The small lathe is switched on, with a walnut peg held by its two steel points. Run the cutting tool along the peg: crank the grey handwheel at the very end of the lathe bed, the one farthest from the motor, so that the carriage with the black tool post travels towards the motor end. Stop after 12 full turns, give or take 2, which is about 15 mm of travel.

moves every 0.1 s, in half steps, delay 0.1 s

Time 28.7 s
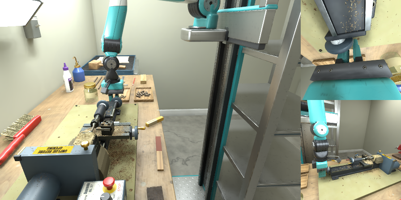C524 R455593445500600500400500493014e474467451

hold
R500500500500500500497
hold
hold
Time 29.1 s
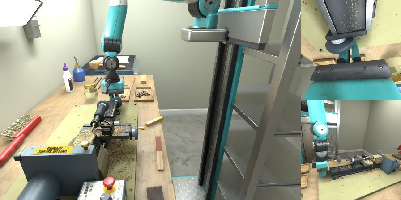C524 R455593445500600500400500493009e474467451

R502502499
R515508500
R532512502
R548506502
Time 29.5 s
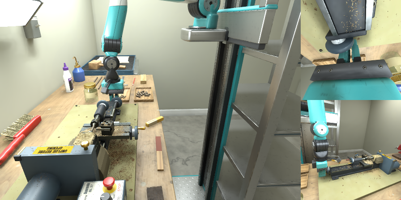C524 R456593445499600500400499494009e474468450

R554486502
R542468501
R525458502
R502460499
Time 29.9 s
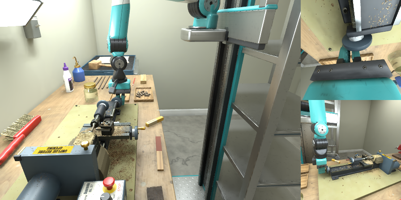C524 R464591446499600500400499494009e475462449

R485462500
R468474498
R453486496
R443504496
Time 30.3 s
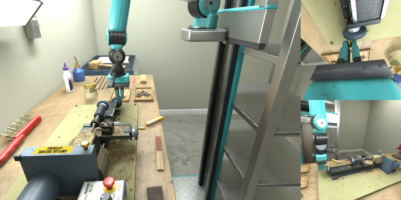C524 R461584446501600500400501493009e476458451

R450526497
R472538497
R489540499
R508538500
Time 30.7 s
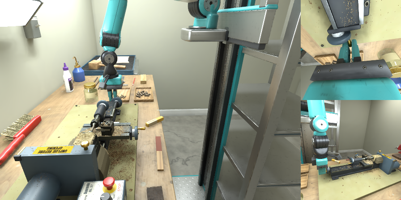C524 R454589445501600500400501493009e474465451

R523532502
R540520502
R552504503
R555484504
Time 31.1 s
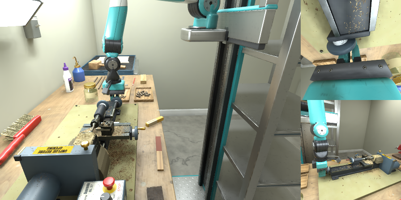C524 R457594445499600500400499494009e474468450

R540466502
R517458502
R500458500
R479466499
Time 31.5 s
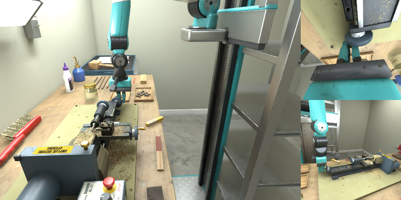C524 R464588446499600500400499494009e476460449

R464474497
R451492496
R443510496
R456532497
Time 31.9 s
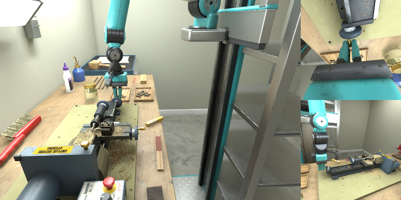C524 R459584445501600500400501493009e476458451

R473540499
R496540499
R511536501
R530530503
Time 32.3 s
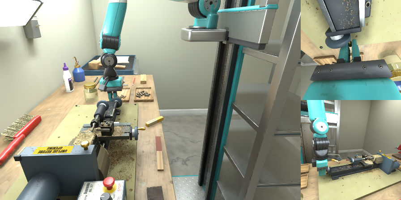C524 R454591445501600500400501493009e474466451

R544520503
R552498503
R550478503
R532462502
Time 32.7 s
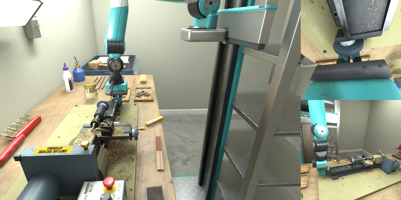C524 R462594446499600500400499494009e474465449

R515458500
R494462500
R477466498
R460478498
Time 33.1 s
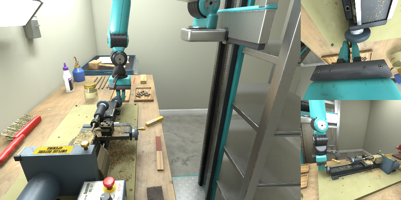C524 R463587446500600500400500494009e476460449

R445494496
R445516496
R460534496
R481540499
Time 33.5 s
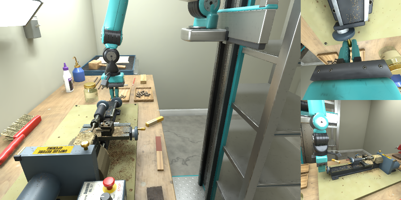C524 R455586445501600500400501493009e475462451

R498540501
R517532502
R530524503
R532516502
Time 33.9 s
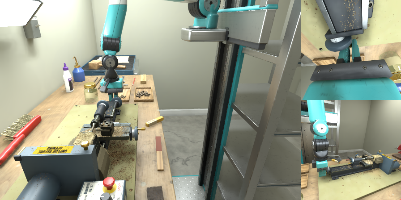C524 R455593445500600500400500493009e474467451

hold
hold
hold
hold
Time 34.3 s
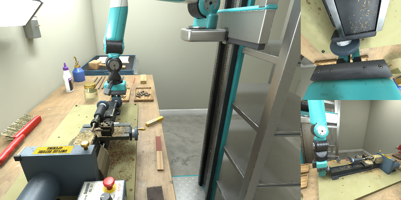C524 R458594445499600500400499494009e474468450

R511498501
R525494502
R542488503
R540478504
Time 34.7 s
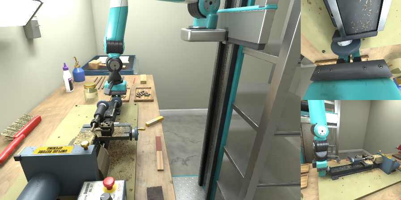C524 R460594445500600500400500494009e474466449

R527470501
R511464501
R496464499
R479470499
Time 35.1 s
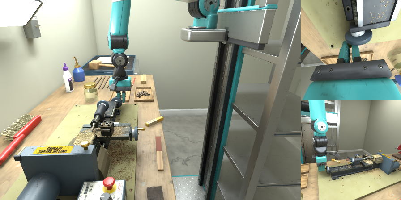C524 R464588446499600500400499494009e476460449

R464478497
R450492497
R443508496
R454530498
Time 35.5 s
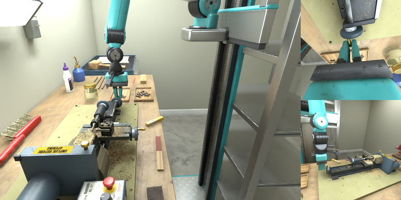C524 R457584445501600500400501493009e476459451

R473536499
R489538499
R504536499
R519530501
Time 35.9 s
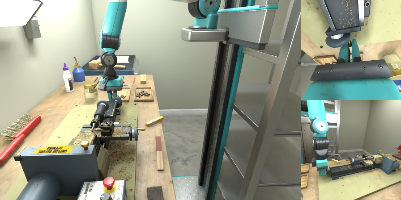C524 R454590445501600500400501493009e474465451

R533524502
R544510503
R553494505
R542474503
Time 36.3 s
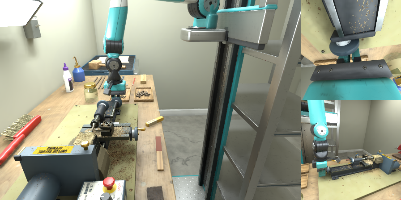C524 R460594445500600500400500494009e474467450

R530466503
R511464501
R496464499
R479468497
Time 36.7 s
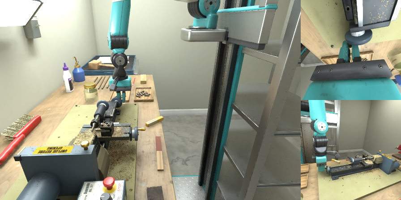C524 R464589446499600500400499494009e475461449

R464478497
R451492496
R443508496
R456528497
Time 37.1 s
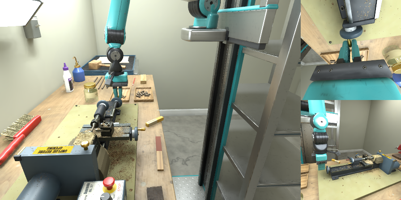C524 R457584445500600500400500493009e475459451

R472534497
R489536499
R504536499
R519532501
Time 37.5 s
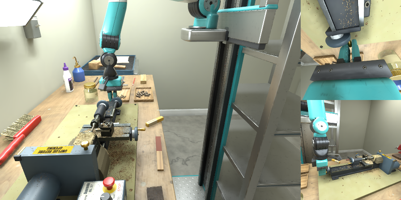C524 R454590445501600500400501493009e474466451

R533524502
R546510502
R552492503
R544474503
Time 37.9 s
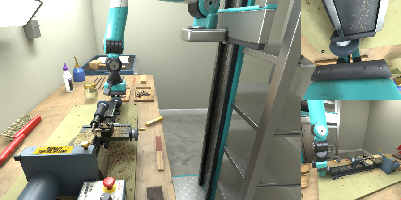C524 R460594445500600500400500494009e474467449

R530466503
R511464501
R496464499
R479468499
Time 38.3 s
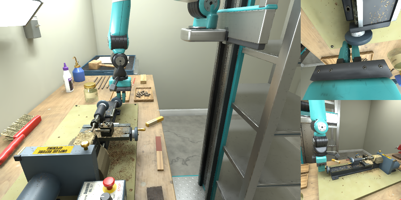C524 R464588446499600500400499494009e476460449

R464476497
R450492497
R443508496
R458528497
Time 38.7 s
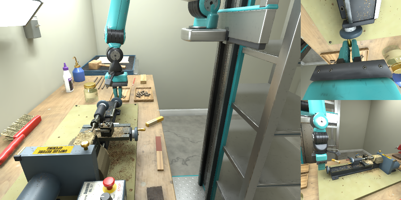C524 R459584445500600500400500493009e476458451

R473534499
R489538499
R504536501
R519526501
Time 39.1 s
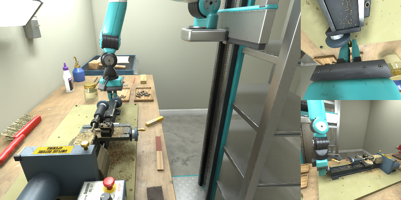C524 R454591445501600500400501493009e474466451

R530520503
R530512503
hold
hold
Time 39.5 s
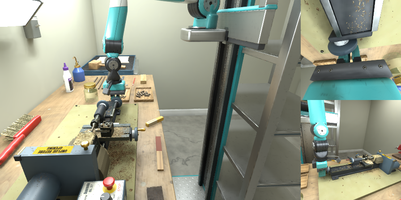C524 R458594445499600500400499494009e474468450

hold
hold
R511498501
R525494502
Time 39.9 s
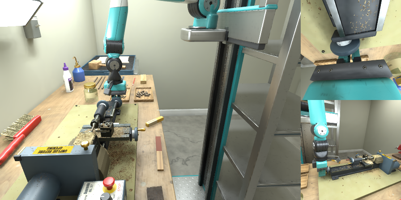C524 R458594445499600500400499494009e474468450

R540490504
R540476504
R530468503
R511462501
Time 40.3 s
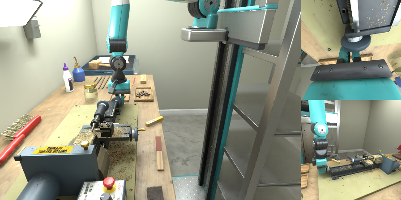C524 R463592446499600500400499494009e475465449

R496464499
R479470497
R464478497
R451492496
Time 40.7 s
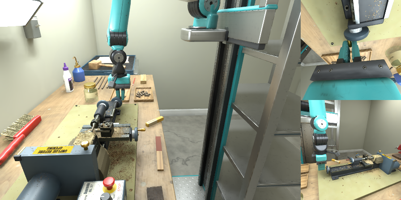C524 R463586446500600500400500493009e476459450

R443510496
R456526497
R470536497
R489538499
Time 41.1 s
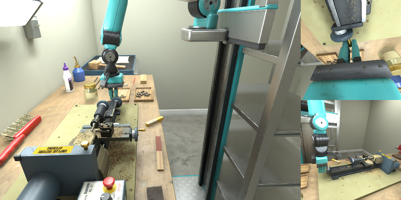C524 R454587445501600500400501493009e474463451

R504538499
R519532501
R533524502
R544510503
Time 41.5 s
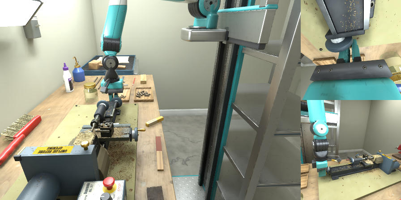C524 R455593445500600500400500493009e474467451

R552494503
R544476503
R530464503
R511462501
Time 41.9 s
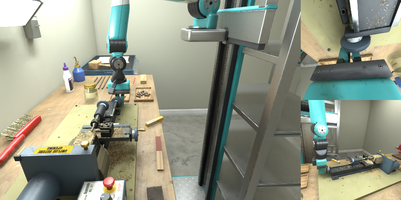C524 R464591446499600500400499494009e475463449

R496464499
R479470499
R464478497
R451492496
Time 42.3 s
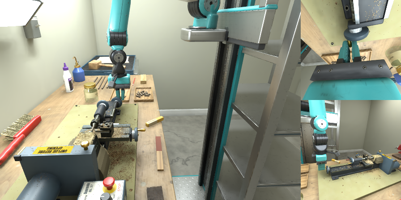C524 R462585446501600500400501493009e476458450

R443510496
R456528497
R473536499
R489538499
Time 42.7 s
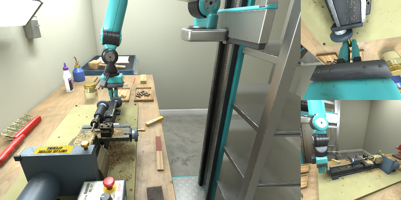C524 R454587445501600500400501493009e474463451

R504538501
R519530501
R533524502
R544510503
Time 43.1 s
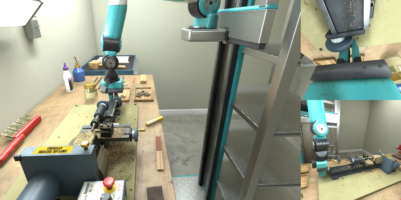C524 R456593445500600500400500493009e474467450

R553494505
R544474503
R530466503
R511464501
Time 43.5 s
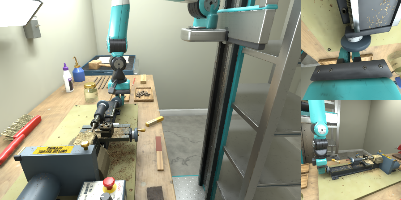C524 R463591446499600500400499494009e475463449

R496462499
R479468499
R464476497
R451492496
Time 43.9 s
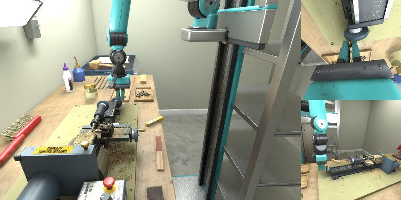C524 R462585446501600500400501493009e476458450

R443506496
R458526497
R473534499
R489538499
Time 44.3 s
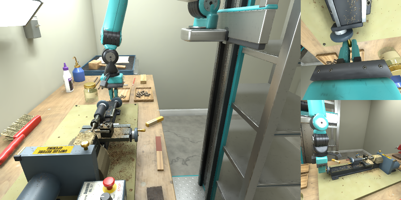C524 R454587445501600500400501493009e474463451

R504536499
R519528501
R532520502
R530512503
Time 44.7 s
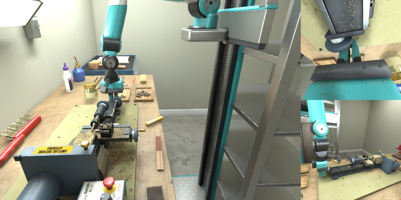C524 R455593445499600500400499493009e474467450

hold
hold
hold
hold
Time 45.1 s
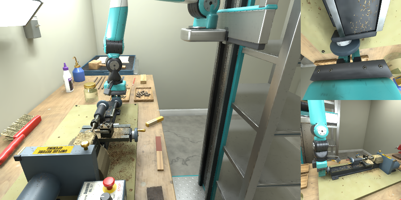C524 R458594445500600500400500494009e474468450

R525494502
R542488503
R542476503
R527468501
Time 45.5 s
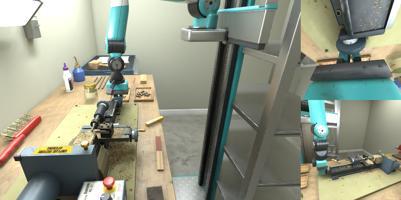C524 R462593446500600500400500494009e474466449

R510464499
R496464499
R479468499
R464478497
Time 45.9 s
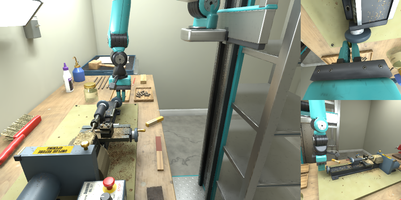C524 R463586446500600500400500494009e476459450

R451492496
R443508496
R456528497
R473536499
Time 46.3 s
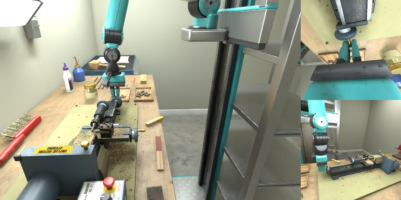C524 R455585445501600500400501493009e475461451

R489538499
R504536501
R519530501
R533522502
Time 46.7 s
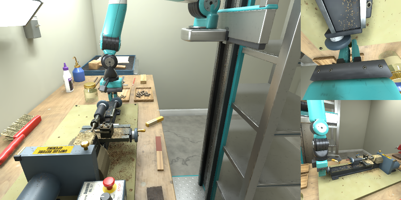C524 R455592445501600500400501493009e474467451

R546508502
R555494504
R544474503
R527466501
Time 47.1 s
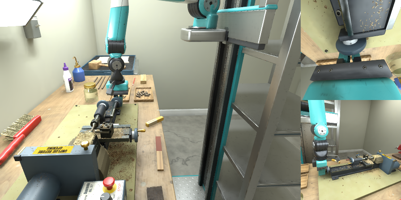C524 R461594446500600500400500494009e474467449

R511462501
R496464499
R479468499
R462476498
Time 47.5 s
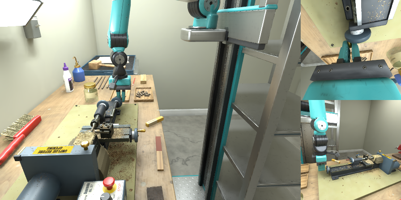C524 R463586446500600500400500494009e476459450

R451492496
R443508496
R458528497
R473534499
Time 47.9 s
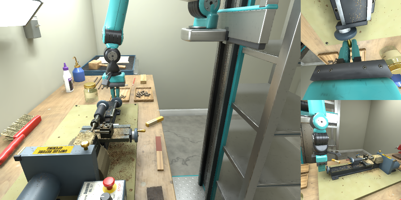C524 R455586445501600500400501493009e475461451

R489538499
R504536501
R521530501
R534522503
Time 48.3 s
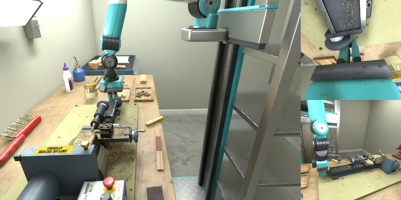C524 R455592445500600500400500493009e474467451

R547508504
R555492504
R544472503
R527464501
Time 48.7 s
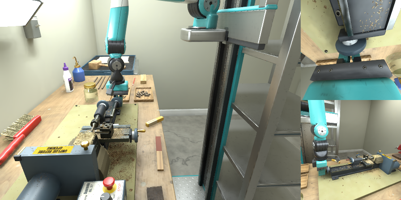C524 R462593446500600500400500494009e475465449

R508462500
R496462499
R479468497
R462478498
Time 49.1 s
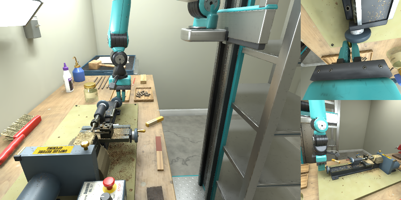C524 R463586446500600500400500494009e476459450

R451494496
R443510496
R458528497
R473536499
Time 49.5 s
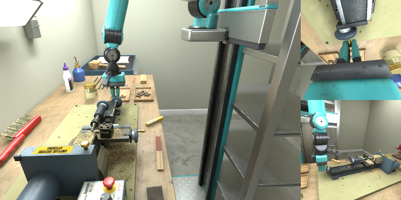C524 R455585445501600500400501493009e475461451

R494538500
R506534500
R506522500
hold
